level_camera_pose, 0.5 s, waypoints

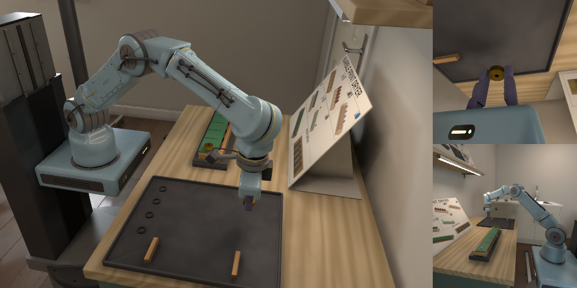R 85 494 576, 1 100 0, 15 0 99, 26. Base. Camera 575, 1 53 85, 100 -2 0
R521624394501600500515500599026 B500500500

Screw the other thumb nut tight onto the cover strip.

R519618419500600500451500587018
